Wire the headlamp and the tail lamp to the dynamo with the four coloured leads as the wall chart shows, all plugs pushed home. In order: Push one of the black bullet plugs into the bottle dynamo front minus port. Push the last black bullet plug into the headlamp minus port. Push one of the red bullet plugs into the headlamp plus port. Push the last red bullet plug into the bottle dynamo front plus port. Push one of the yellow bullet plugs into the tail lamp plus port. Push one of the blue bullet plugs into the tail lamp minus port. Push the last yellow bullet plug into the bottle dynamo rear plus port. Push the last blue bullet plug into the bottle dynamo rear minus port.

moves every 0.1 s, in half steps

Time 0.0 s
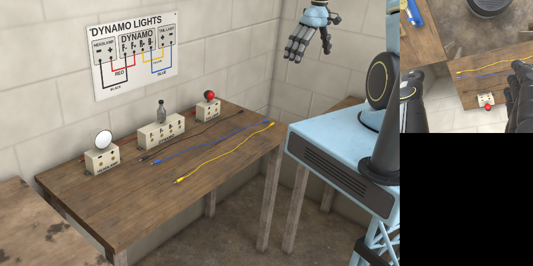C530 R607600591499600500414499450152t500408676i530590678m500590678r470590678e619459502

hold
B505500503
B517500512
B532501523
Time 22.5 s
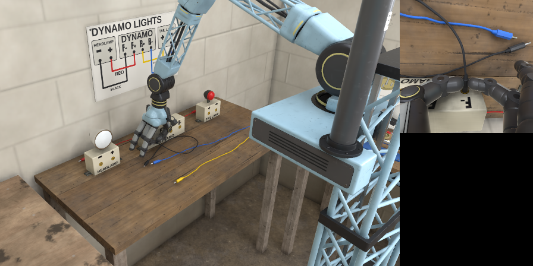C530 R457698578488599499433491426006t500483657i530595676m500513660r470598675e514528555

R505476495t500496499m500503499
R509458489500496498500t500491500i500513493m500510499r500512493
R505444479500472498500t500489501i500519490m500512500r500516490
R498440470502444500500t500492501i500519489m500510501r500516490
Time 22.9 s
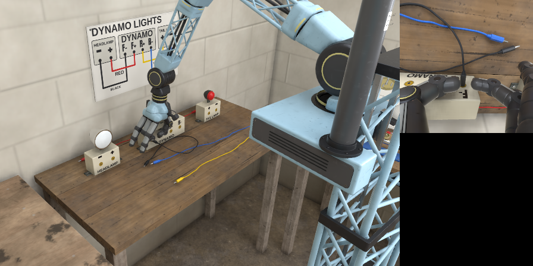C530 R458692576489599499436492424016t500478656i530601674m500518659r470603673e517520554

R486452459504430499500t500496501i500515489m500505501r500515489
R479470448504424499500t500499501i500509493r500512491e507482495
R472490443502424500500i500509493r500509493e500500500
R474506443502424500500i500506495
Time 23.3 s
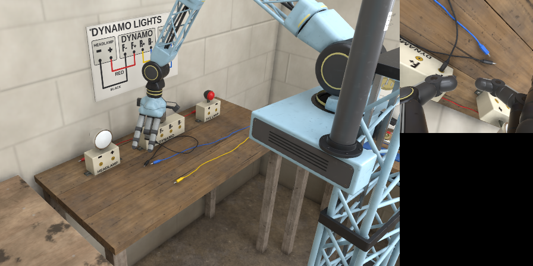C530 R455683567490599496484495401029t500472657i530620661m500525660r470622660e520516553

R477522447502424502500i500503497
R479532452503424504500i500502498r500501499
R487544463503428504500i500503497
R493550477501436504500i500504496
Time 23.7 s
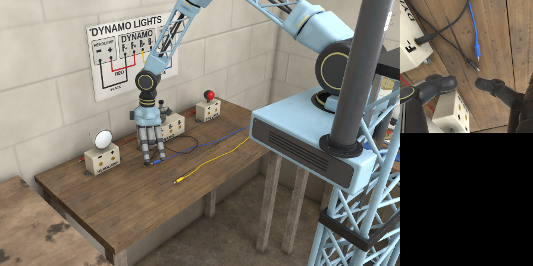C530 R450688555492599493541497409029t500473658i530622660m500525660r470623658e518524556

R496544488500454502500r500502498
R499530496500474502500i500504496
R500514498i500505496
hold
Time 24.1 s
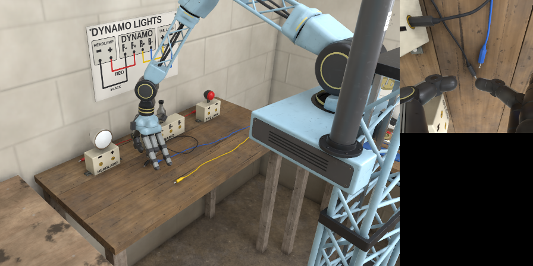C530 R450696553493599491566498425029t500473658i530622659m500525660r470623659e518531560

Ri500503497
R500500500500500500500
hold
R504506497
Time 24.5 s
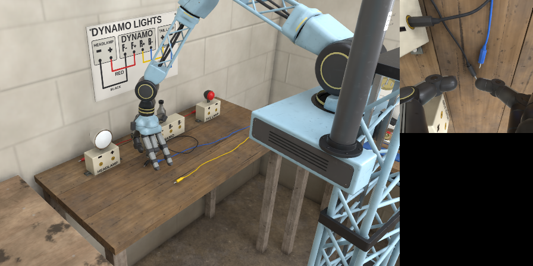C530 R450696553493599491566498425029t500473658i530625656m500525660r470623659e518531560

R507514495
R505526493
R503534496
R502536498
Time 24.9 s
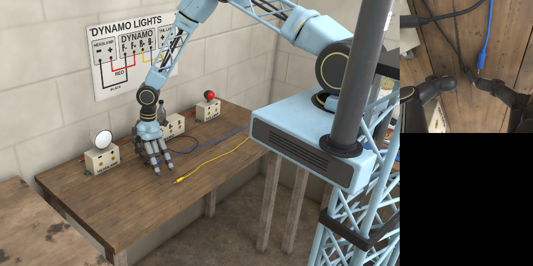C530 R451703552493599491566498425029t500473658i530625656m500525660r470623659e516535560

R502534500
R502524500
R500516500
hold
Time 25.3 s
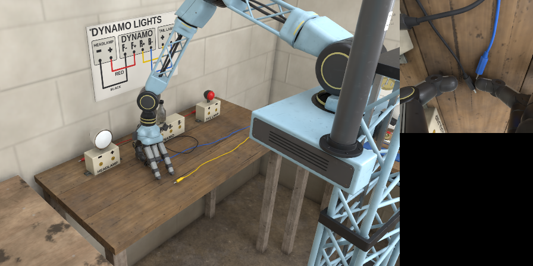C530 R451706552493599491566498425028t500473657i530625656m500525659r470623659e515538560

Rm500500501
hold
Rt500499502m500500502
Rt500500501r500502498
R504506499t500504501m500496501
R506504499
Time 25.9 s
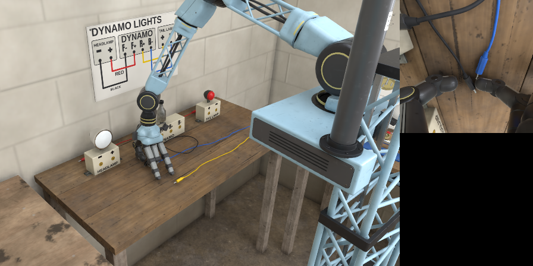C530 R451706552493599491566498425027t500474657i530625656m500524659r470622659e515538560

Rm500496501
Rt500503501m500496501
Rm500496501
Rt500502501m500496501
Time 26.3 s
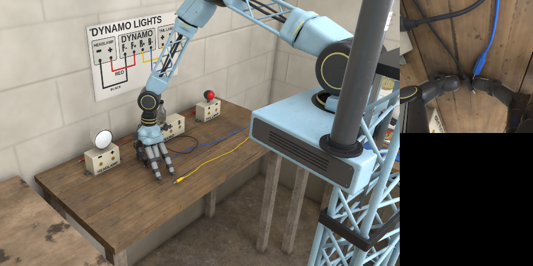C530 R451706552493599491566498425018t500478657i530625656m500519659r470622659e515538560

Rt500503501m500496501
Rt500503501m500496501
Rt500503500m500495500
Rt500503500m500495500
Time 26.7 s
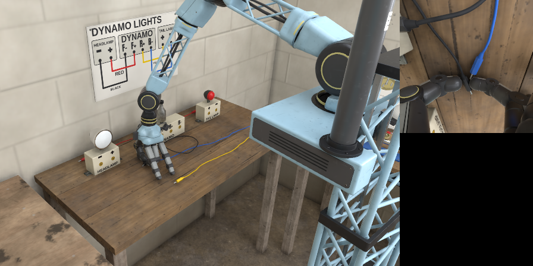C530 R451706552493599491566498425012t500480657i530625656m500515660r470622659e515538560

Rt500503500m500500501
Rt500502499i500498502m500496498r500502498
R500500500t500508495i500493506m500485491r500499501
R500494500t500514491m500475483r500495504
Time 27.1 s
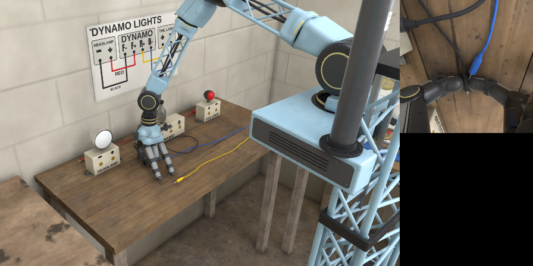C530 R451707552493599491566498425007t500482657i530624657m500513659r470622660e515538560

R500486500t500515491i500493506m500475483r500492506
R500484500t500517491i500492506m500475483r500491507
R500486500i500492506r500492506
R500490500i500492506m500474482r500492505
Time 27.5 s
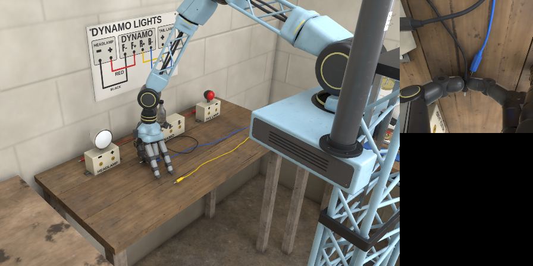C530 R451704552493599491566498425003t500484656i530614665m500510659r470612667e516536560

R500494500i500492505r500495503
Ri500492505m500473481r500496502
Ri500492505r500494503
Ri500492504
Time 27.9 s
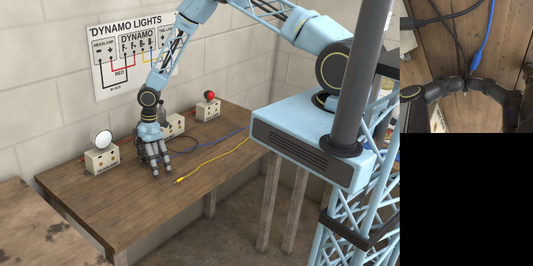C530 R451703552493599491566498425003t500484656i530605672m500510659r470605671e516535560

R502496500r500494503
R500476498r500494503
R495454493500506500500i500495502r500494503
R483438476500532502500i500495502r500495502
